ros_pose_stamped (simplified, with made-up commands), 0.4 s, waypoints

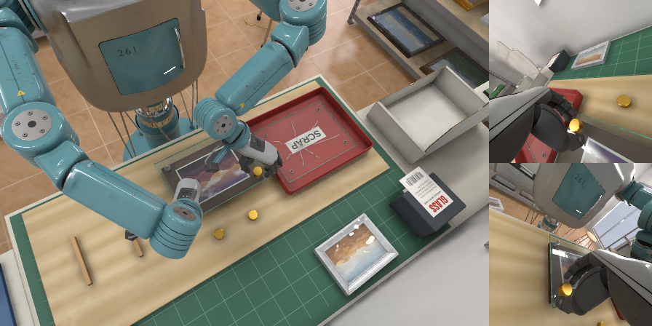R 528 -79 65, 0 0 -100, -80 60 0, 34, tips 15 22 125, 24 72 126, 6 71 125. L 524 113 65, 0 0 -100, -54 -84 0, 34, tips 15 -22 124, 24 -71 125, 6 -72 125. Base. Camera 770 -123 768, -36 28 -89, 51 86 6
right_pose: {position: {x: 0.5277, y: -0.0786, z: 0.0650}, orientation: {x: 0.449, y: -0.893, z: 0.001, w: 0.000}}
right_gripper: {position: 0.0344}
right_thumb: {thumb_x: 0.0152, thumb_y: 0.0222, thumb_z: 0.1245}
right_index: {index_x: 0.0240, index_y: 0.0716, index_z: 0.1258}
right_middle: {middle_x: 0.0062, middle_y: 0.0714, middle_z: 0.1252}
left_pose: {position: {x: 0.5241, y: 0.1126, z: 0.0648}, orientation: {x: -0.959, y: 0.282, z: 0.000, w: 0.001}}
left_gripper: {position: 0.0344}
left_thumb: {thumb_x: 0.0150, thumb_y: -0.0220, thumb_z: 0.1243}
left_index: {index_x: 0.0241, index_y: -0.0712, index_z: 0.1255}
left_middle: {middle_x: 0.0063, middle_y: -0.0717, middle_z: 0.1250}
base: {forward: 0.0000, left: 0.0000, turn_left: 0.000}

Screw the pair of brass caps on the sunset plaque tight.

right_pose: {position: {x: 0.5277, y: -0.0786, z: 0.0649}, orientation: {x: 0.449, y: -0.893, z: 0.002, w: 0.000}}
right_gripper: {position: 0.0280}
right_thumb: {thumb_x: 0.0152, thumb_y: 0.0262, thumb_z: 0.1245}
right_index: {index_x: 0.0240, index_y: 0.0661, index_z: 0.1258}
right_middle: {middle_x: 0.0062, middle_y: 0.0680, middle_z: 0.1252}
left_pose: {position: {x: 0.5251, y: 0.1126, z: 0.0638}, orientation: {x: -0.959, y: 0.283, z: 0.000, w: 0.001}}
left_gripper: {position: 0.0293}
left_thumb: {thumb_x: 0.0150, thumb_y: -0.0256, thumb_z: 0.1243}
left_index: {index_x: 0.0241, index_y: -0.0672, index_z: 0.1255}
left_middle: {middle_x: 0.0063, middle_y: -0.0682, middle_z: 0.1250}
base: {forward: 0.0000, left: -0.0001, turn_left: 0.000}
